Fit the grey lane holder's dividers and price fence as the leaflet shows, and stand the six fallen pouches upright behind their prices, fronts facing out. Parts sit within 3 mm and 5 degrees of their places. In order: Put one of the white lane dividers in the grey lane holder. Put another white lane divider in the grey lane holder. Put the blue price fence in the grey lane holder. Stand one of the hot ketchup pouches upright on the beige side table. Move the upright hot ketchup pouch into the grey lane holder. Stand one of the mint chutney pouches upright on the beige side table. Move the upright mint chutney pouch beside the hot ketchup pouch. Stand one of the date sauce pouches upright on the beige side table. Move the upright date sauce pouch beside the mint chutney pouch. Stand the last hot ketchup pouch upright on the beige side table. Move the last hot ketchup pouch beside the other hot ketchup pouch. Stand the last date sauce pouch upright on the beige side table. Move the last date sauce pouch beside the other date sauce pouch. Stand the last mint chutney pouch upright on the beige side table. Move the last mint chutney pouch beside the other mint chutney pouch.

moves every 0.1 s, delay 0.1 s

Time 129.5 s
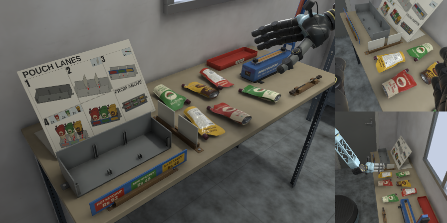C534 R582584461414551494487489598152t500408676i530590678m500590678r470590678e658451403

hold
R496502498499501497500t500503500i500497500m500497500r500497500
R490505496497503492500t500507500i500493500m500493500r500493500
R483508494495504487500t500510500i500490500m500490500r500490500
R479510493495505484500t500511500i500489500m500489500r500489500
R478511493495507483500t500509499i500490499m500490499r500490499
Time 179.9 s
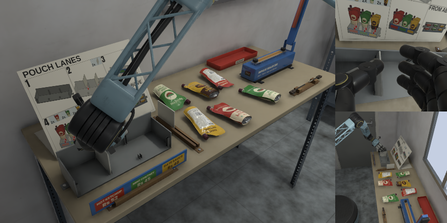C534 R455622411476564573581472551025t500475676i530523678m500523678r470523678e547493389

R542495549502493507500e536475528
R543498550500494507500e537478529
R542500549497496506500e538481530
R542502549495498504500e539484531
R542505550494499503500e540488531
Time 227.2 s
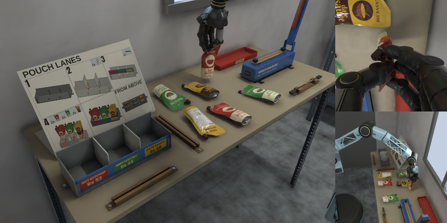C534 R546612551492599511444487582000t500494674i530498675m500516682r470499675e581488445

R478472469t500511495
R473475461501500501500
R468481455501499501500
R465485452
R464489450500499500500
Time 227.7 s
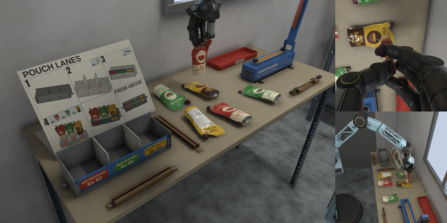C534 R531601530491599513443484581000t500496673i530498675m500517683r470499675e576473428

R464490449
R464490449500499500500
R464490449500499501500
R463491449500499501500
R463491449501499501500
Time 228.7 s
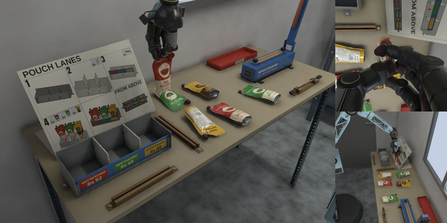C534 R492593475488598515441481578000t500495674i530497675m500517682r470498675e565458395

R463497449501499500500e485497468
R464498448501499500500
R464499449501499501500
R464499449
R463500449500499501500
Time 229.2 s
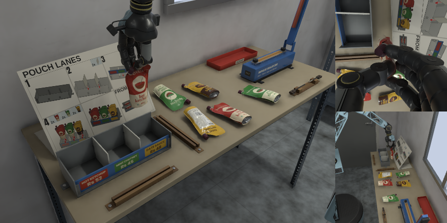C534 R473592448487598517440479577000t500495674i530497675m500517682r470498675e558457379

R463501448501499501500
R464501448501499501500
R463500448
R464500451500499501500
R466501453
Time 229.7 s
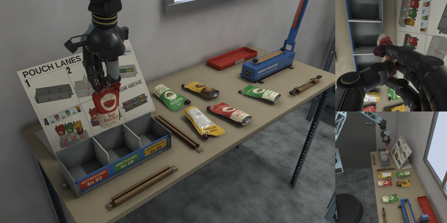C534 R453593421486597518439477576000t500495674i530497675m500517683r470498675e550461365

R470500458
R474500464501499501500
R480500472
R485499478
R491499486
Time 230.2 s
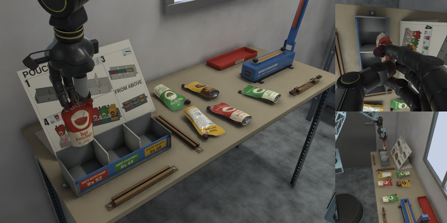C534 R440593403485597519438476575000t500495674i530497675m500517682r470498675e544465357

R495500493
R498500498
hold
hold
hold
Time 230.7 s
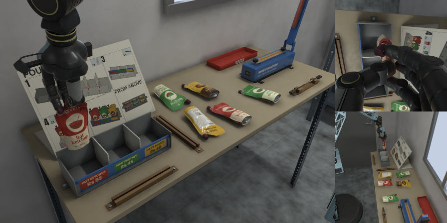C534 R439593401485597519438476575000t500495674i530497675m500517683r470498675e543465356

hold
hold
hold
hold
hold
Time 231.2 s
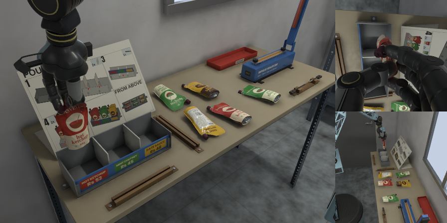C534 R439593401485597518438476575000t500497673i530497675m500518683r470498675e543465356

R500501500500501500500
R500504500
R500510500
R500516501500501500500
R499522501
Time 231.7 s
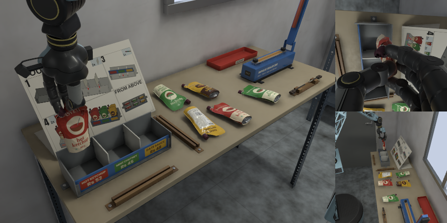C534 R439598401485597519439476576000t500496673i530497675m500518683r470498675e541467356

R498527501500501500500
R498530502500501500500
R499531502500501500500
R499528502
R500524501
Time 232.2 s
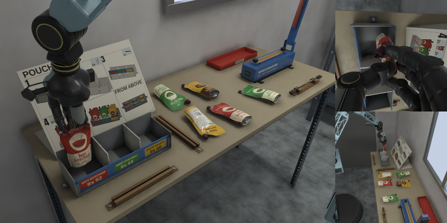C534 R438613402486597519440477577000t500496673i530497675m500518683r470498675e534475357

R500518500
R500513500
R500507500
R500503500
hold
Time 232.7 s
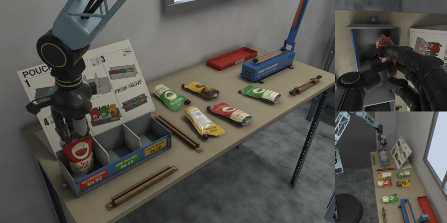C534 R437620402486597519440476577000t500495674i530497675m500517683r470498675e531478357

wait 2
R501500500
Rt500506497i500502501m500482493r500503501
Rt500496499i500511502m500491494r500511502
R500500500t500486502i500520503m500501496r500517503
Rt500483502i500520502m500503496r500517502
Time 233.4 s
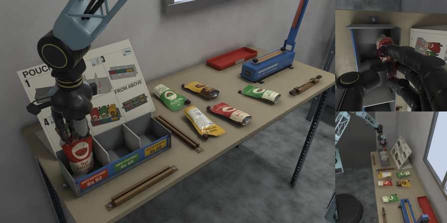C534 R438620402486597519440476577000t500492674i530505676m500515680r470505676e531478357

Rt500484503i500517502m500505498r500518503
Rt500492501i500512501m500504498r500509501
Ri500508501m500501500r500503501
Rt500501500m500500499
R500495500t500501500i500499500m500499500r500499500
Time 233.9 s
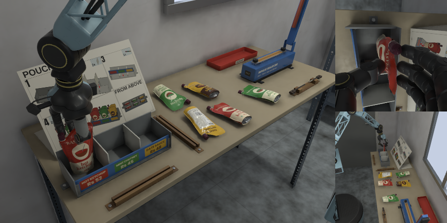C534 R438620402486597519440476577019t500478676i530524678m500520678r470520678e531478357

R500487500t500499500m500501500r500501500
R500479500t500495500i500501500m500505501r500505500
R501474500t500492500i500505500m500508501r500508500
R501476500t500493500m500507500
R500480500
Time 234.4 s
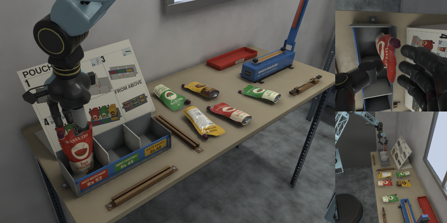C534 R438610402485597519440476577030t500473676i530526678m500526678r470526678e535473357

R500487501
hold
hold
hold
hold
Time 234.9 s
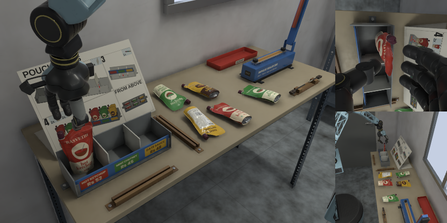C534 R438607402486597519440476577033t500471676i530528678m500528678r470527678e537472357

Rt500494502i500508502m500505502r500508502
Rt500477506i500534505m500522505r500534505
R500500500t500459506i500569496m500541505r500569496
Rt500447500i500580482m500548500r500580482
Rt500456495i500564475m500542495r500564475
Rt500473494i500534480m500527494
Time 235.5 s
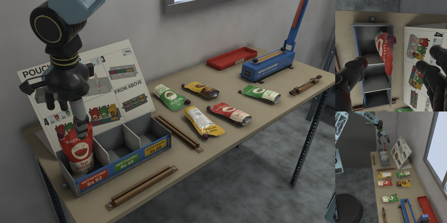C534 R437607402486597519440476577119t500429682i530601673m500571683r470600674e537472356

Rt500485495i500515489r500515488
Rt500491497
Rt500496498i500503497m500500499
R506501505500501500500t500503499m500495500
R514502513t500508500m500492500
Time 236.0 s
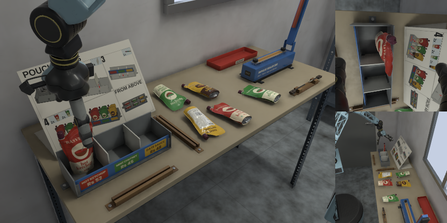C534 R438607402486597519440476577152t500408676i530624658m500589678r470619662e537471357

R524503522499503500500t500510499m500490500
R532504528499505501500t500510499m500490500
R535506530498508501500t500509500m500490500
R536506531497510501500t500508500m500489500
R536506532496513501500t500507500m500489500
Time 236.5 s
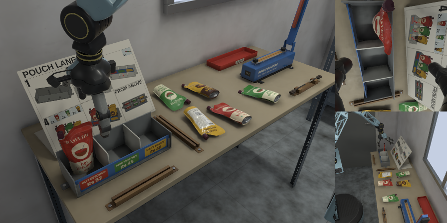C534 R452609415486597518448477583129t500422676i530624657m500574678r470619662e543466364

R536505532496517501500t500506500m500489500
R536505531496520501500t500507500m500489500e507496511
R536506530495521501500t500507500m500488500e505497512
R536506531494523501500t500508499m500488500e505498514
R536505532495524500500t500509499m500488500e505499515
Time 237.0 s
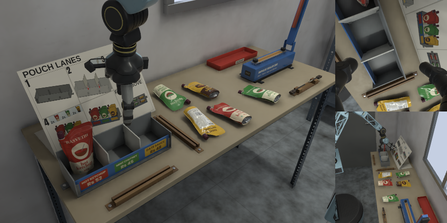C534 R470612430489598515476483595105t500430676i530624657m500559678r470619662e546464370

R537506531495524500500t500509500m500488496e505500515
R536506530495524500500t500509500m500488490
R536506531495524500500t500509500m500489486
R536506531496524500500t500510500m500490486
R536506531496524499500t500510499m500490491
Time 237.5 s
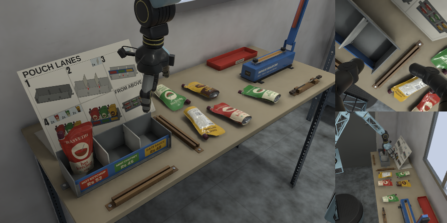C534 R491615448494599509525493597071t500443676i530624657m500538667r470619662e549464380

R536505531496524499500t500510495m500496496
R536506531497524499500t500511490m500497499
R537506531497525499500t500511486m500497500
R536505530497525499500t500511486
R536505531497525498500t500510491
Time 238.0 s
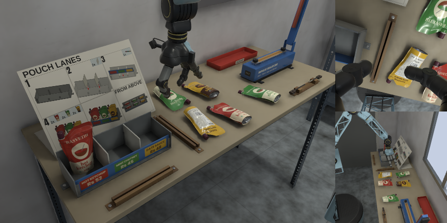C534 R510618464498600504566498575046t500460665i530624657m500530660r470619662e550467389

R537506531497524498500t500506497m500499499
R536506530498524498500t500498505i500498502m500494498r500504496
R536505531498525498500t500495503i500501500m500499500r500506495
R536505530498525497500t500499499
R536506531498525497500t500503497
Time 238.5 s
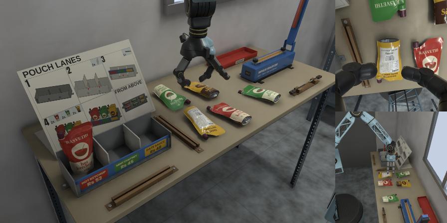C534 R530621481502600499593498538039t500464661i530625657m500526660r470620661e548473400

R536506531498524497500
R537506531499524496500m500501500
R536505531499525496500t500503499
R535506530499525496500
R537506531499525496500
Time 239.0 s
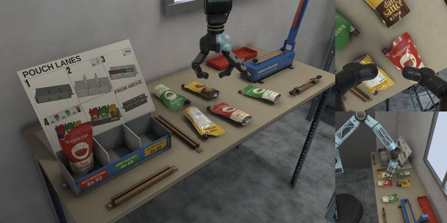C534 R549624497507600494599492492037t500468658i530625656m500528660r470625657e546483412

R537506531500524496500
R536505531500524496500
R536505531500523495500t500501500e499527525
R536506531500521495500e501527526
R535506531501517496500e506524527
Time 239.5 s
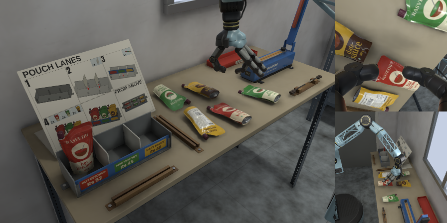C534 R567627512511599489587485454035t500469658i530625656m500528660r470625657e547494424

R536506531501514497500e511522528
R536507531501512498500e514522529
R535509531501509498500
R528519524500505499500
R518533515500503499500
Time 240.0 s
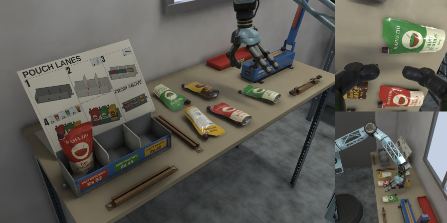C534 R588632530514598486571480432035t500470658i530625656m500528660r470625657e554509442

R509536507501501500500
R503530503
R500517500
hold
R500501499
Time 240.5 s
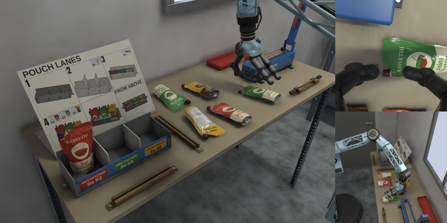C534 R591646533514598486570481431035t500470658i530625656m500528660r470625657e555517447

hold
hold
R500506498
R501515494500499499500
R501521493
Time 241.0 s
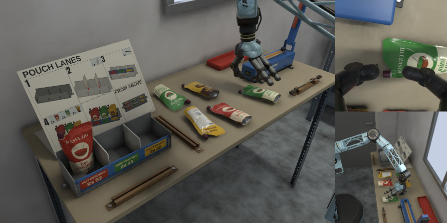C534 R591648532514598486570481431035t500470658i530625656m500528660r470625657e555518447

R500523495
R500520497
R500516499m500499500
R501509499t500504500m500496500
R502504498t500507500m500492500
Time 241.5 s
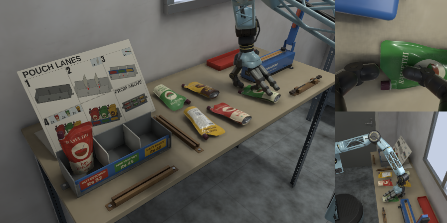C534 R591657530515598486570480432035t500470658i530625656m500528660r470625657e554523448

R503504497t500510500m500490500
R504505497t500510500m500495500
R504505496m500495500
R505505496t500498500i500499501
R505505496t500501498i500496504m500491496r500497503
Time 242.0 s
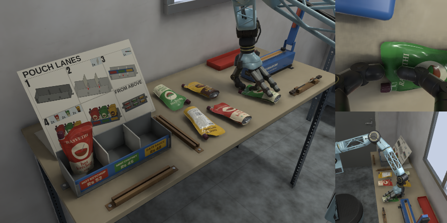C534 R592658529514598487570481431015t500479657i530625656m500518660r470625657e555522448

R505505496t500506496i500493506m500484492r500493506
Rt500510495i500492507m500483491r500491508
R502504497t500510496i500490508m500487494r500492507
Rt500509497i500492506m500490496r500492506
R501503499t500509497i500492505r500491507
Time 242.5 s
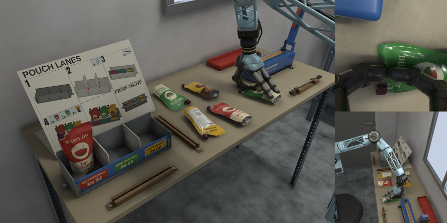C534 R593658528514598487570480431001t500482655i530616665m500506654r470619662e555522448

Rt500510497i500494504m500489496r500491507
Rt500511496i500494504m500488494
Ri500492505m500486493r500494504
R499500501t500509497m500486492
R497491503m500487493
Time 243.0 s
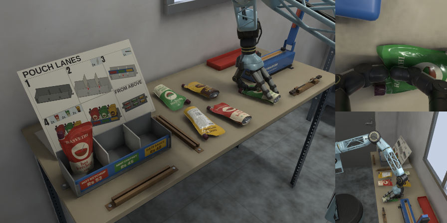C534 R594658528515598486570479432001t500483655i530610669m500508658r470614666e554523448

R495480505i500493504r500493504e498490494
R492469507t500508497i500493504m500487493r500493504
R492462507501500501500t500508497i500494503r500494504
R494459506502500502500r500493504
R498460502503500504500i500496502
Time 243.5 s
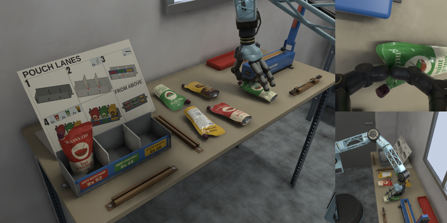C534 R590644531514598487570481431000t500485656i530600674m500509660r470605672e554514444

R503460496505500505500i500496501r500497501
R510462491506500506500i500497501r500498501
R516469485506500507500i500497501r500497501
R520476481506500508500t500506498
R521480479506500507500t500507497m500486492r500497501
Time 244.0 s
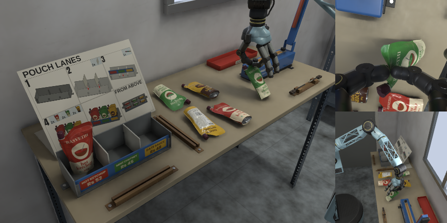C534 R594626527503600497572496430000t500485657i530596676m500508660r470598675e562491436

R521482479506500506500t500508496r500497501e520465485
R519486481505500505500
R518490484504500504500t500508496m500489494
R516492485503500504500
R513494487502500503500
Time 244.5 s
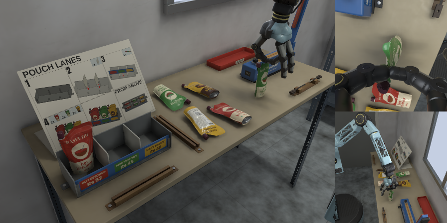C534 R604619518493599508571510431000t500487657i530595676m500505659r470595676e573476429

R509500491501500502500t500508496m500488492
R505506495
R502510498500500500500
R500510499m500487492
R500506500
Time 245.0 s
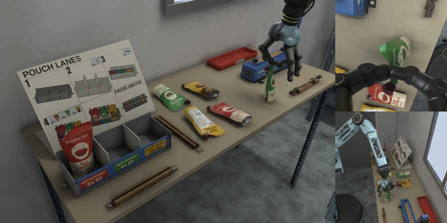C534 R608621514490599509571513431000t500488657i530595676m500505660r470595676e576475430

hold
hold
hold
hold
hold
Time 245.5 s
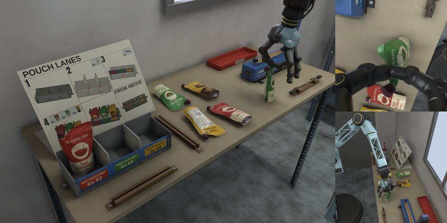C534 R608622514490599509571513431000t500488657i530595676m500506660r470595676e576475431

hold
R504500498
R508500495
R510500494
R509500495
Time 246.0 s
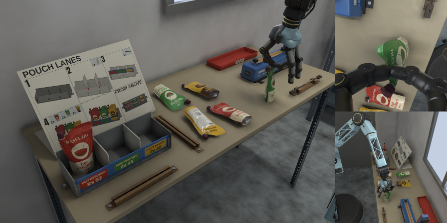C534 R610622513490599509571513431000t500488657i530595676m500506660r470595676e578474431

R505500498
hold
R500500500
hold
hold
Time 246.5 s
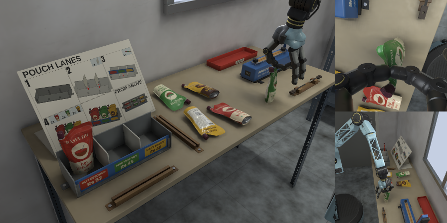C534 R612622512490599509571513431000t500488657i530595676m500506660r470595676e578474431

Rt500506497i500503499m500489493r500503499
Rt500499499i500514493m500500496r500514493
Rt500491502i500523486m500512499r500517491
Rt500488502i500522486m500516500r500520487
Rt500488502i500516489m500517502r500516489
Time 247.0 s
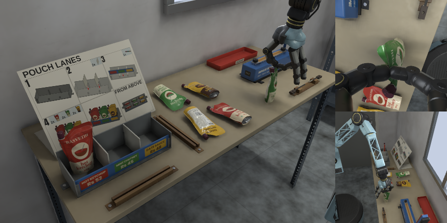C534 R612622512490599509571513431000t500487657i530607670m500508658r470606671e578474431

Rt500490500i500510492m500508501r500514489
Rt500493500
hold
R500498500t500497500m500501500
R500494500t500497500m500505500
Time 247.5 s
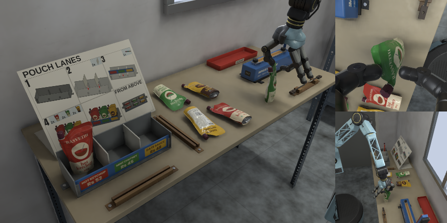C534 R612622512490599509571513431026t500473658i530624657m500522660r470625657e578474431

R500488500t500499500m500503500
R500482499t500497500m500506500
R500480499t500494501m500507500
R500481500t500494500
R499486501
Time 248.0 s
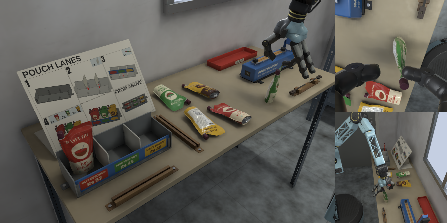C534 R612614512490599510571514431037t500469658i530625657m500530660r470625657e579469426

hold
hold
hold
hold
Rt500499502i500499501m500502501r500499501
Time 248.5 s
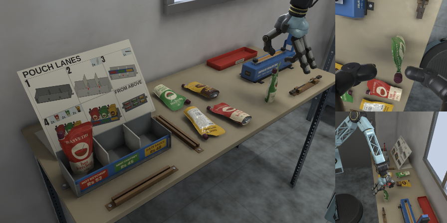C534 R612611512490599509571513431043t500465657i530625657m500532660r470625657e579469425

Rt500490510i500493506m500509508r500493506
Rt500472519i500486511m500532518r500484512
Rt500456519i500477516m500548518r500473518
Rt500455510i500473516m500542510r500477514
Rt500467501i500479511r500480510
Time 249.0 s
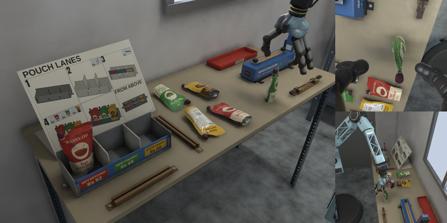C534 R612611512490599509571513431114t500434678i530608670m500571680r470606671e579469425

Rm500511498
Rt500492498m500507499
Rm500505499
Rt500499499i500498500m500500499r500499500
R500500499501496500500t500504500i500495500m500495500r500495500
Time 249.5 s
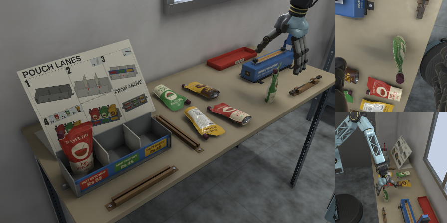C534 R612611512490599509571513431152t500408676i530591678m500590678r470591678e579469425

R501500499501490499500t500507500i500492500m500492500r500492500
R501499500502481498500t500509500i500490500m500490500r500490500
R500500500502473497500t500510500i500490500m500489500r500490500
R501500499503469497500t500509500i500490500m500489500r500490500
R501500499503468497500t500507499i500490499m500490499r500490499e513494500
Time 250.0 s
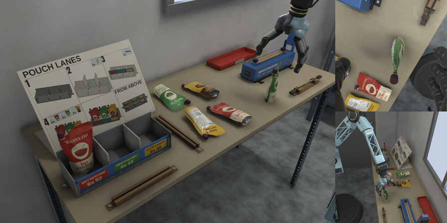C534 R612611512491599509590512458133t500419677i530578679m500576679r470578678e584466425

R501499499503468497500t500506499i500489500m500490500r500489500
R500500500503468497500t500506499i500489500m500489500r500489500
R501500500503468497500t500507499i500489500m500489500r500489500
R501500500503468497500t500508500i500489500m500489500r500489500
R501500499503467497500t500509500i500489500m500489500r500488500
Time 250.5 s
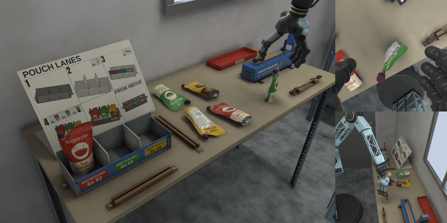C534 R612611512490599509598508517108t500429676i530561678m500560678r470561678e592463426

R501499499503467498500t500510500i500489500m500489500r500488500
R501499499503468498500t500510500i500488500m500488500r500488500
R500500500503468497500t500510500i500488500m500488500r500488500
R500500499504468497500t500510500i500488500m500488500r500488500
R501500500504468498500t500510500i500489500m500495500r500490500
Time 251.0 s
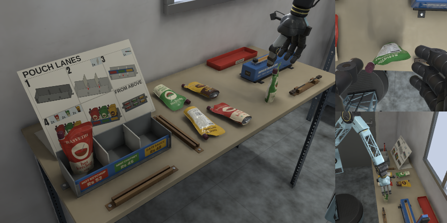C534 R612612512490599508570501571078t500442676i530544678m500543678r470544678e600460426

R502499499503467498500t500510500i500495500m500495500r500495500
R500500500503467497500t500511500i500496500m500496500r500497500
R500500499503468497500t500512500r500498500
R501500499503468497500t500503500i500499500m500499500r500499500
R501500499504468498500t500504499i500497499m500497499r500497499
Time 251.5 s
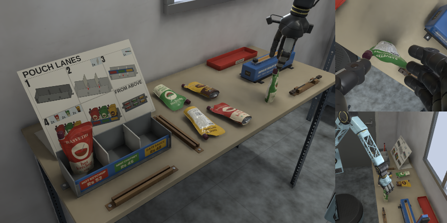C534 R613611511489599508517494598057t500456676i530536678m500536678r470536678e609459426

R500500499504468498500t500502500i500499500m500499500r500499500
R501499499503467497500t500505500
R501499500503467497500t500505500
R500500500503468498500i500498500m500498500r500498500
R500500499503468498500t500502500i500501500m500501500r500501500e511499500
